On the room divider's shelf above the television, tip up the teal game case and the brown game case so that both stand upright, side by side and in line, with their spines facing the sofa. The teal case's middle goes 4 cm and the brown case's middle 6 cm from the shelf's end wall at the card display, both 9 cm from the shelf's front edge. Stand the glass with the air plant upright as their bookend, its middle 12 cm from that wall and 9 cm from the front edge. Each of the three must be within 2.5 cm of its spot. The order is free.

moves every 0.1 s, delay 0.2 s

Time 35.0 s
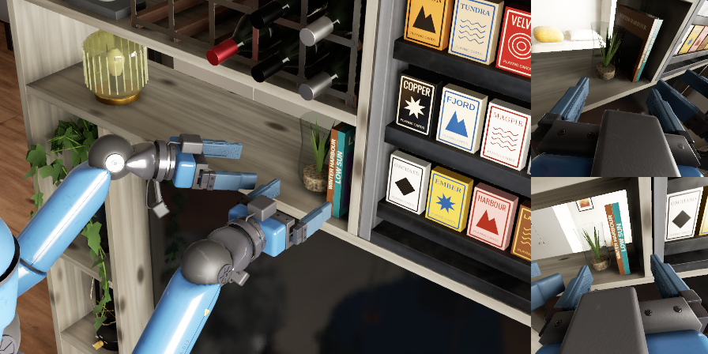C532 R521704554562500578578500438093e445751459 L498704577594521526527499404093e387738529

done
